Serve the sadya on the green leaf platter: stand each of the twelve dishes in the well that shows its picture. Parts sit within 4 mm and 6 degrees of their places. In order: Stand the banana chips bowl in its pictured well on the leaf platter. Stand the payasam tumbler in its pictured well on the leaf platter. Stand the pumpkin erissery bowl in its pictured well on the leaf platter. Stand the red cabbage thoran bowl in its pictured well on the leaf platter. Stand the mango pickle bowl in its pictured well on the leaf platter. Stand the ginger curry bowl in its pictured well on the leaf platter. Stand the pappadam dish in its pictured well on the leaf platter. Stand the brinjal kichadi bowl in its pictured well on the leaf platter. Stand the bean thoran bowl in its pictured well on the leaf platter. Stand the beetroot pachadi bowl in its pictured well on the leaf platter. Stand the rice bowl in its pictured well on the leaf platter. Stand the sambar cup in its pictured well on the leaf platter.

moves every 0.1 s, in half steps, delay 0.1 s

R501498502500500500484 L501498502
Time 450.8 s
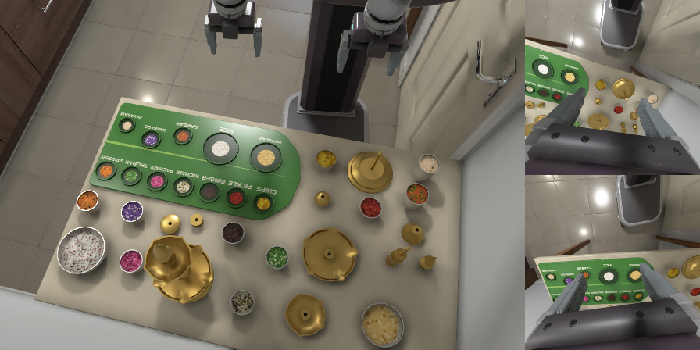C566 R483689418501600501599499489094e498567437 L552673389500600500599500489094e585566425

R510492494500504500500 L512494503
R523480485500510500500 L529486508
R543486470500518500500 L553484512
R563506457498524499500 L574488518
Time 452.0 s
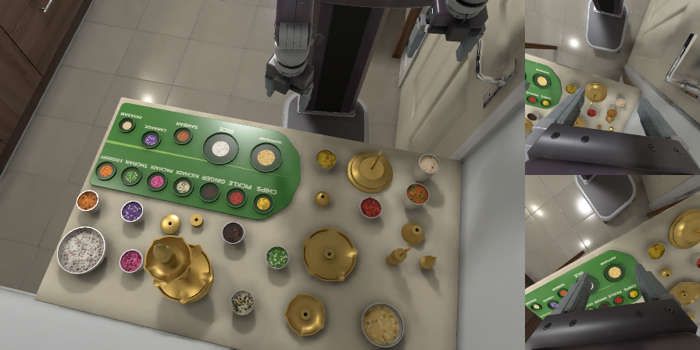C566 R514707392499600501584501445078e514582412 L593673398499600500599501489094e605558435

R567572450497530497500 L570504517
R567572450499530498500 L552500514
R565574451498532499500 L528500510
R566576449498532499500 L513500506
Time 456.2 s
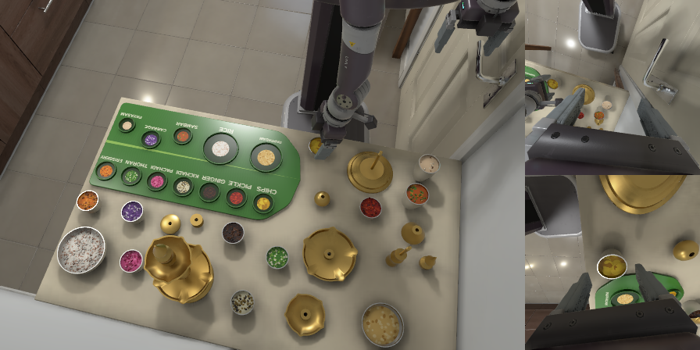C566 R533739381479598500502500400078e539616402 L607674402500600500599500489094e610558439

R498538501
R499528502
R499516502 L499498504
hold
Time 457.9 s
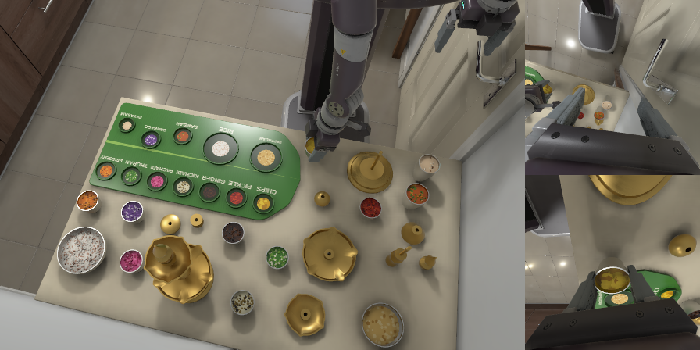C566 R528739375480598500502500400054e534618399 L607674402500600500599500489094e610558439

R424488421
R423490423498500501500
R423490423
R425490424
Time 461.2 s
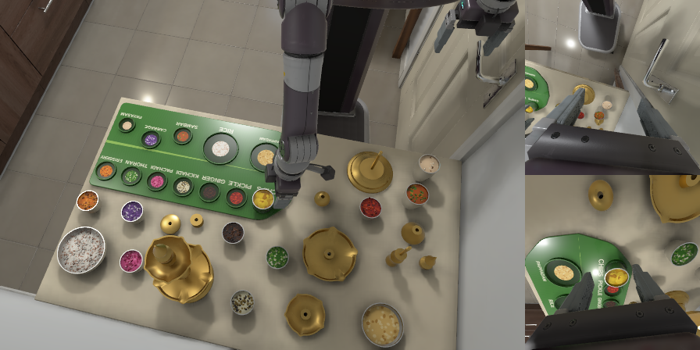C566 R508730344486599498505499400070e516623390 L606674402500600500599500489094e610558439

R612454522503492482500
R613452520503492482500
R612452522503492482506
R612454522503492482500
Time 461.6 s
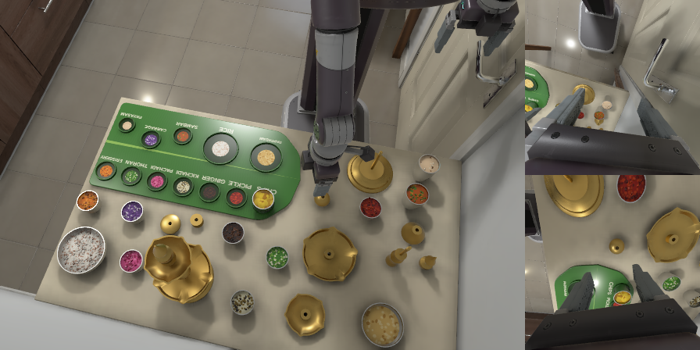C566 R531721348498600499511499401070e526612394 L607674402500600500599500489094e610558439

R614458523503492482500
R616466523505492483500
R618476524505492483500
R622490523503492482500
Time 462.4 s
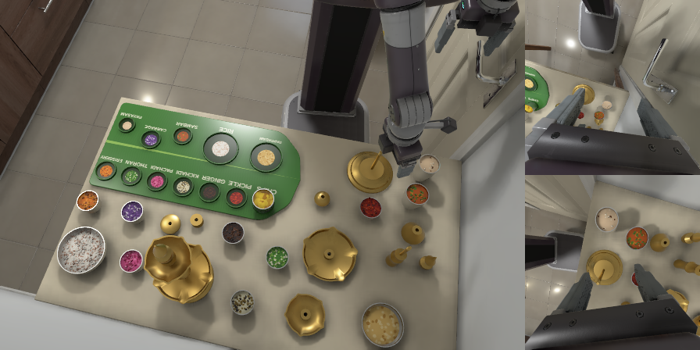C566 R579715357520598504522500402076e547609400 L607674402500600500599500489094e610558439

R608544523503494480500
R592542521502494484500
R574534518501494488500
R549522511501496490500
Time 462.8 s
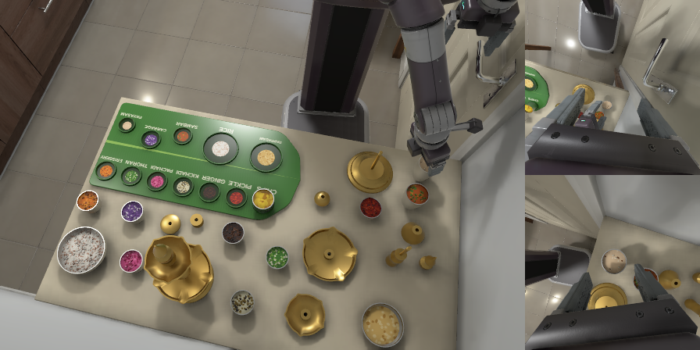C566 R599724361529595508526500404076e556621400 L607674402500600500599500489094e610558439

R526512505
R510504503
hold
hold
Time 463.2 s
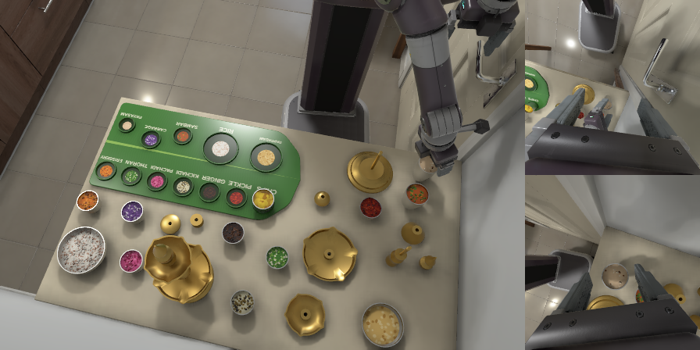C566 R604726362533594509528500404076e559626401 L607674402500600500599500489094e610558439

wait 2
R498520501
R494542498502498501500
R494554498
R496550499
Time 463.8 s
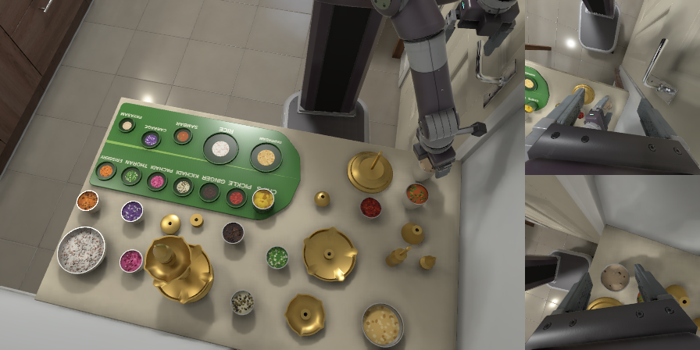C566 R604731362532594510528500404076e559630400 L607674402500600500599500489094e610558439

R498538501499500498500
R498524501
hold
hold
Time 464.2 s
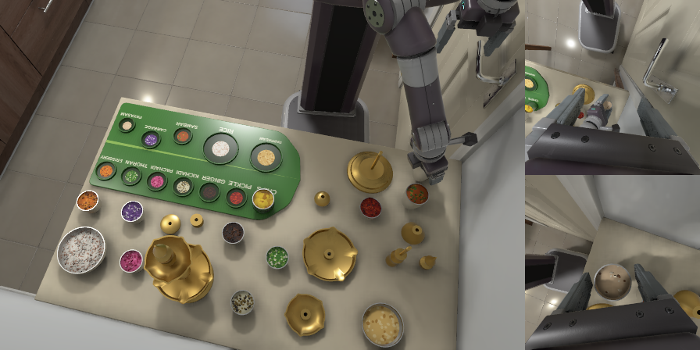C566 R604739361533594510529500404076e559639400 L607674402500600500599500489094e610558439

hold
R499498502500500500466
hold
hold
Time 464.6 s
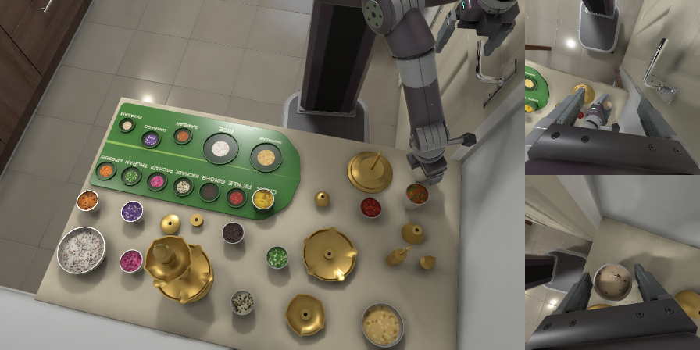C566 R604740361533594510529500404064e559639400 L607674402500600500599500489094e610558439

hold
R498494501
R497476503
R493452504
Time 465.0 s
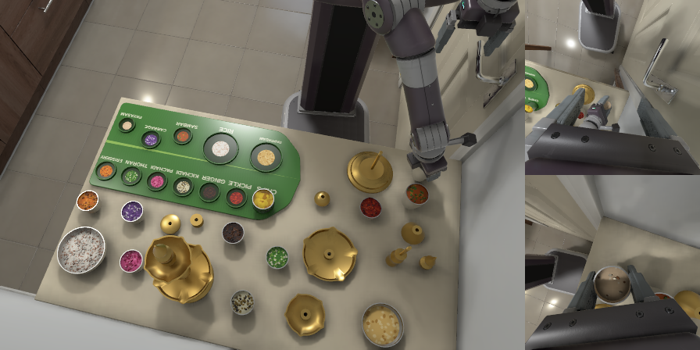C566 R604739361533594510529500404054e559639400 L607674402500600500599500489094e610558439

R475434516500498500500
R453424529500496500500
R435422542502494501500
R423424547501492502500
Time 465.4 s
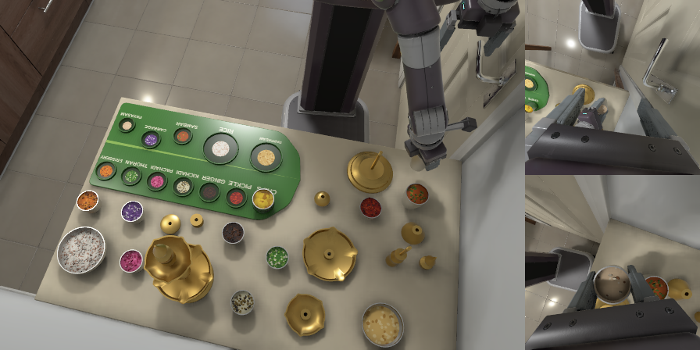C566 R598726365534594510530499405054e556624400 L607674402500600500599500489094e610558439

R417428552501492502500
R417432552502494501500
R415432554502494501500e452414524 Le499500502
R415434554501492502500
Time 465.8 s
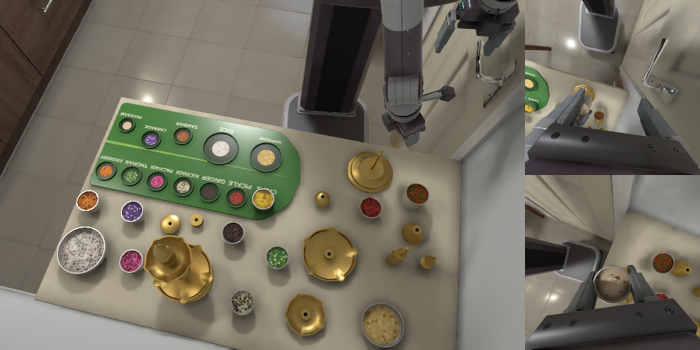C566 R581712375533594511534499406054e547604405 L607674402500600500599500489094e610558439

R415434554501492502500
R417436554502494501500
R422440549502494501500
R430446545
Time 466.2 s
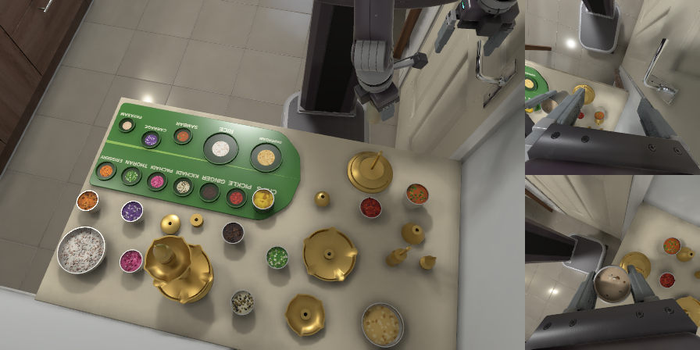C566 R564698385533594512538499407054e536588412 L607674402500600500599500489094e611558439

R447458533501496502500
R464470525502496501500
R482484514
hold
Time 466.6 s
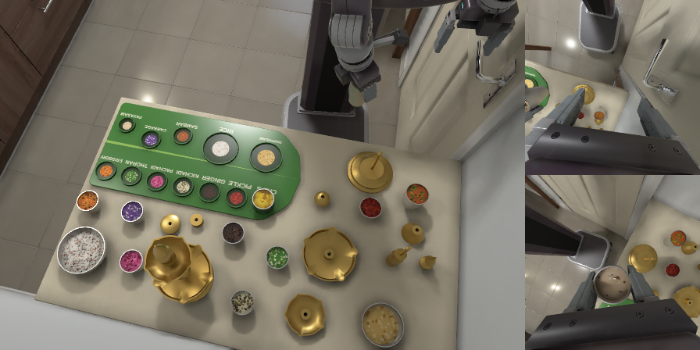C566 R555691392532594514541499409054e529579419 L606674402500600500599500489094e611558439

hold
R499498502
hold
B504495500
B511486500
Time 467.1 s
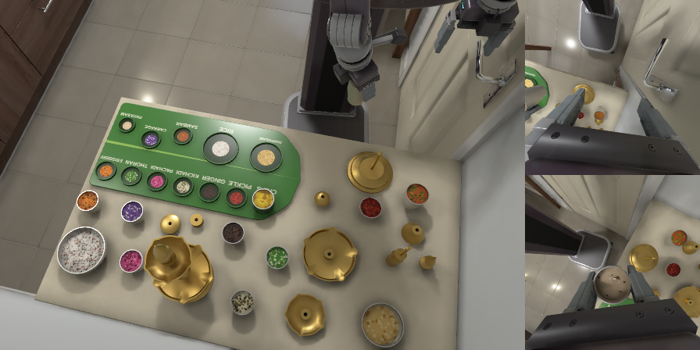C566 R554691392532594514541500409054e528579420 L607674402500600500599500489094e610558439

B520475500
R489500495 B527465501
B533457501
B538452501
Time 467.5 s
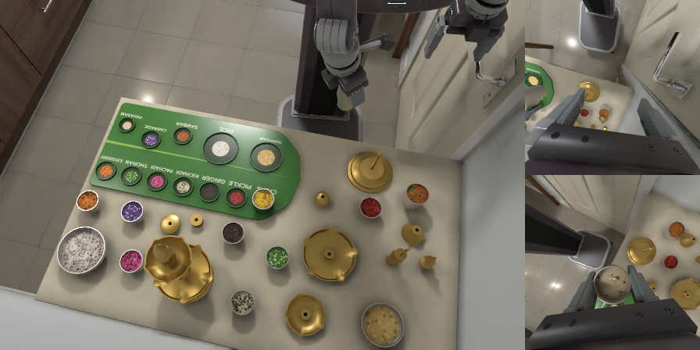C566 R546690386531594514541500409054e519579414 L598674396500600499599500489094e601558433

B540449500
B541447500
B540448501
B538452501
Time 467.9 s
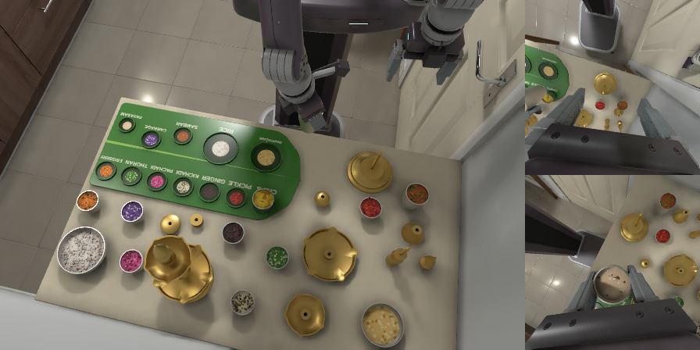C566 R523691371532594514541500409054e497579400 L575674382500600500599500489094e579558419

B533458500
B527465500
R507496506499500502500 B519475500
B511485501
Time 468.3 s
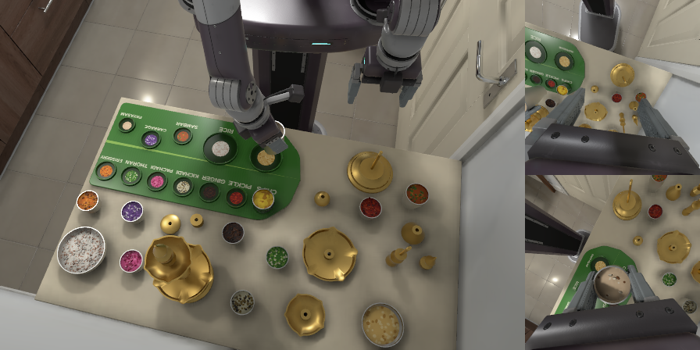C566 R502691359532594514541500409054e477578387 L554674369501600500599499490094e559558407

hold
hold
hold
hold
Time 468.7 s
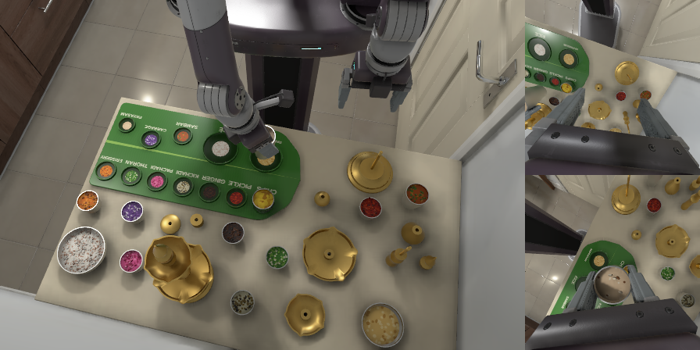C566 R499691357531594514541500409054e474578385 L551674368500600500599500490094e555558405

hold
R494500498
hold
hold
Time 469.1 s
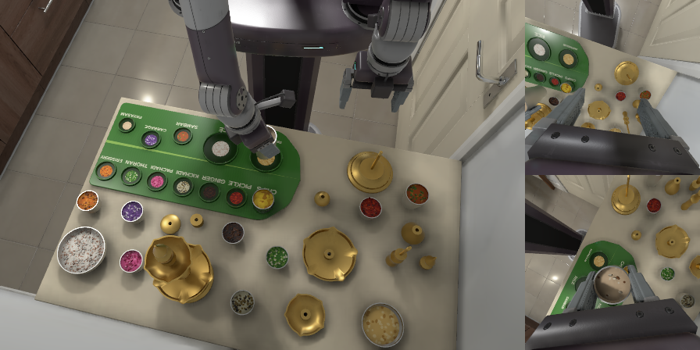C566 R499691357531594514541500409054e473579385 L551674367500600500599500490094e555558405

hold
R501500502 L501502502
R499512502e500514500 L499512502e500514500
R498528501e499530502 L498528501e499530502
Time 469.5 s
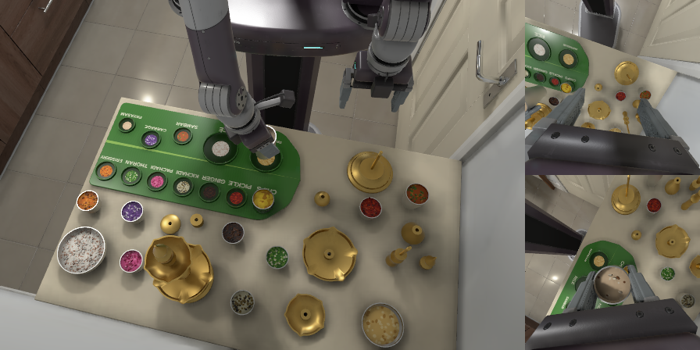C566 R499691357531594514541500409054e473579385 L552674367500600500599500490094e555558404

R498542501e500544500 L498542501e500544500
R499550502e501550496 L499552502e498548491
R499552502e502550494 L501554502e499548489
R499546502e501546498 L501548502e499546496
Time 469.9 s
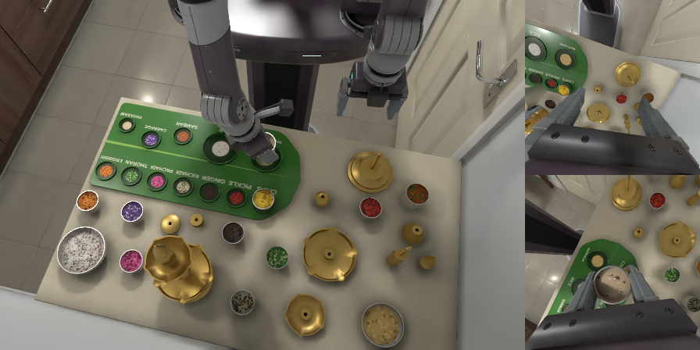C566 R499699357531594514541500409054e474587384 L551683367500600500599500490094e555566403

R499540502e499542502 L499540502e499542502
R501540502e499542502 L499540504e499542502
R499532502e499538504 L499534504e500540508
R499518502e498526508 L499520504e502530515
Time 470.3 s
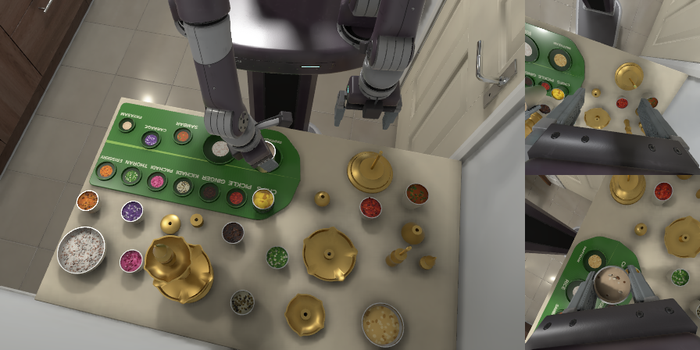C566 R499709357531594514541500409054e474596384 L551693367500600500599500490094e555575403

hold
L499498502
hold
R499500502
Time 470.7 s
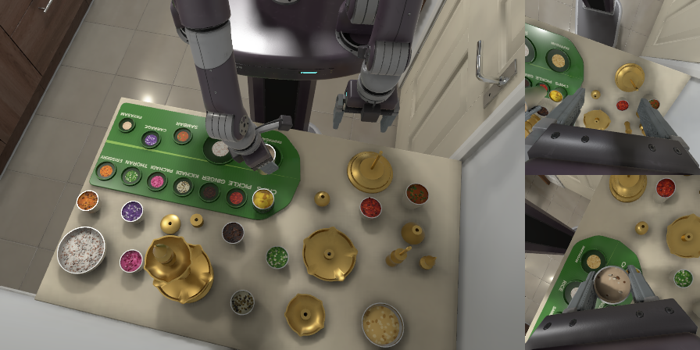C566 R499711357531594514541500409054e473600385 L551695367500600500599500490094e555579405

hold
R488496507
R471490517
R447490527500502500500
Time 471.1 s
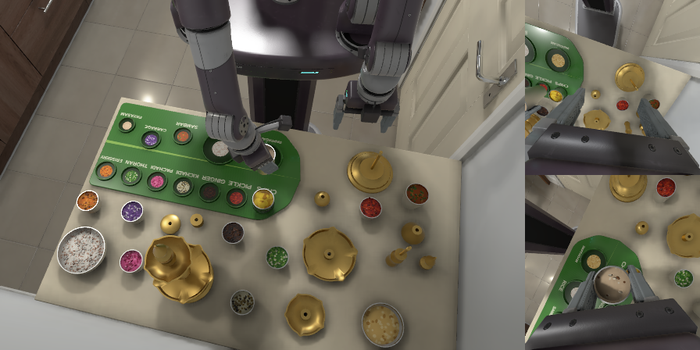C566 R499712357531594514541500409054e473599385 L551695367500600500599500490094e555579404

R426496536500504500500
R412504542
R403508546501504502500
R400512548
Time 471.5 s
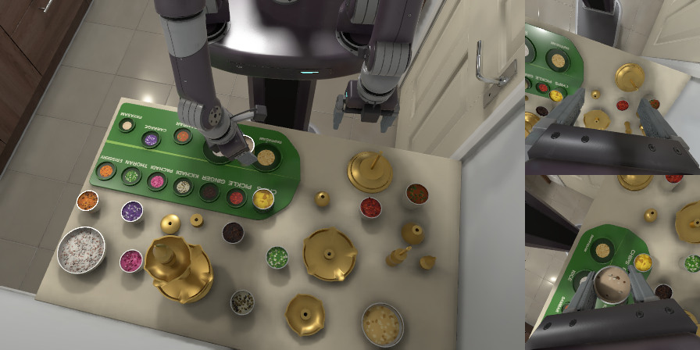C566 R485711363533594513539499408054e465597389 L551695367500600500599500490094e555579404

R400514548501504502500
R402516548
R400516548501504502500
R400518549
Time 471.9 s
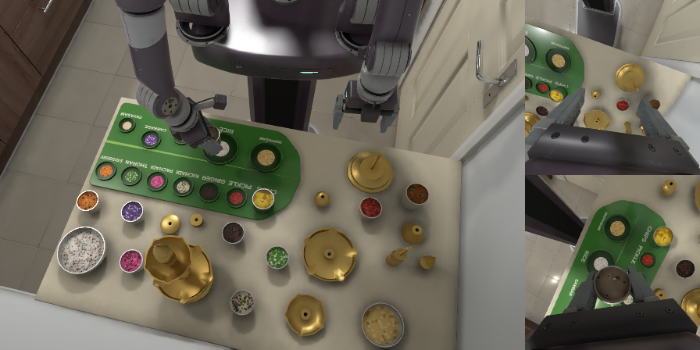C566 R465714372533594512537499407054e453597392 L551695367500600500599500490094e555579404

R402518550501504502500
R402518548
R402516548501504502500
R402516548
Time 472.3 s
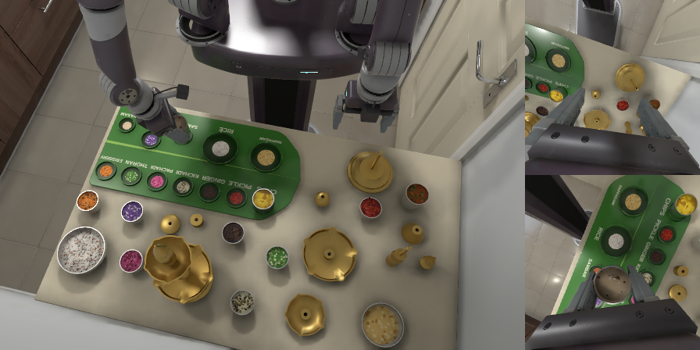C566 R445717382533594511534499406054e439599396 L551695367500600500599500490094e555579404

R400516548501504502500
R402516548
R402518548501504502500
R402520548
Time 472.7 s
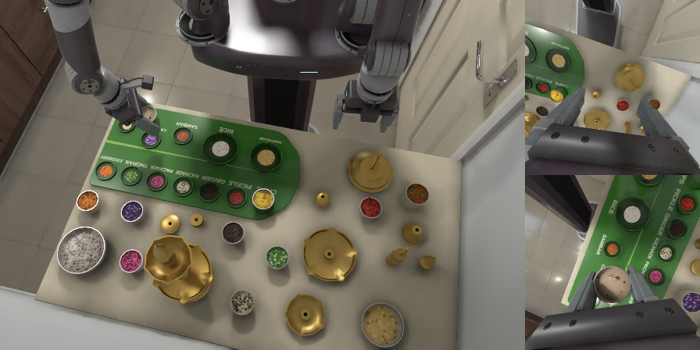C566 R425721391534594510531499405054e426603401 L551695367500600500599500490094e555579404

R403520546501502502500
R412518542501502502500
R426516536501504502500
R450512526
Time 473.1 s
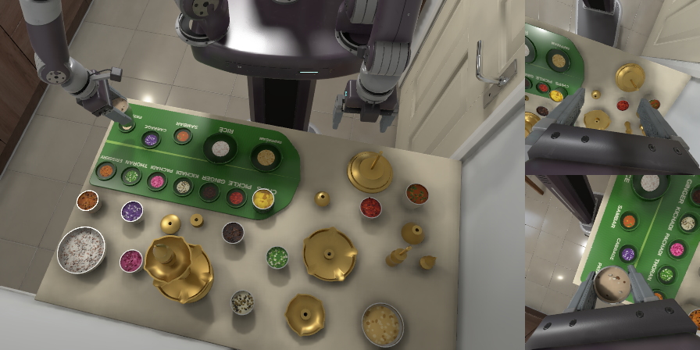C566 R405725400534594509529499404054e413609407 L551695367500600500599500490094e555579404

R471506515
R488500507
hold
hold
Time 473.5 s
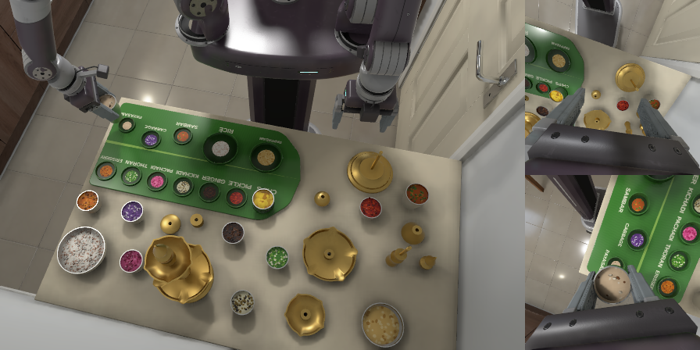C566 R398727404533594509528500404054e409612410 L551695367500600500599500490094e555579404

hold
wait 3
R504498499
R506498500
hold
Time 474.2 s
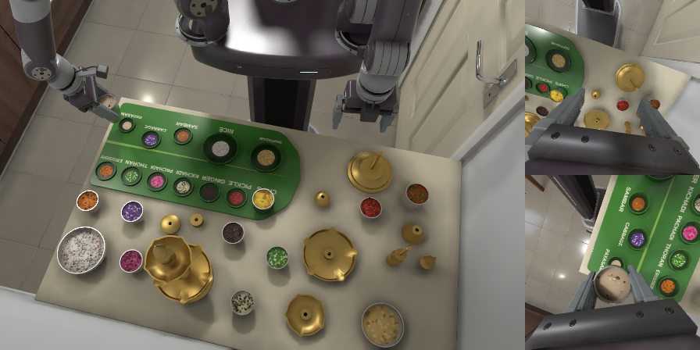C566 R398727404533594509528500404054e409612410 L551695367500600500599500490094e555579404

hold
R504500501
R516514500499500502500
R529532500
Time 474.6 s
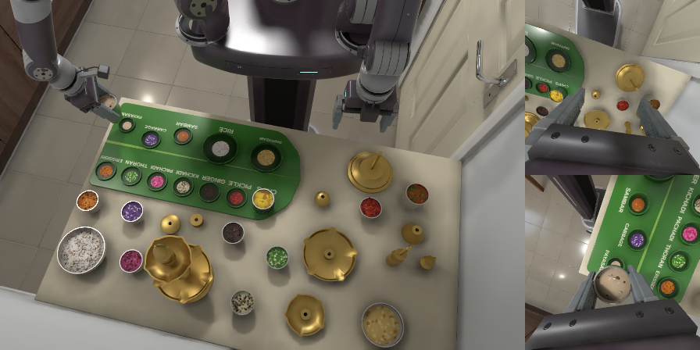C566 R398727404533594509528500404054e409612410 L551695367500600500599500490094e555579404

R527540499
R516538500499500502500
R508528500
R504518501
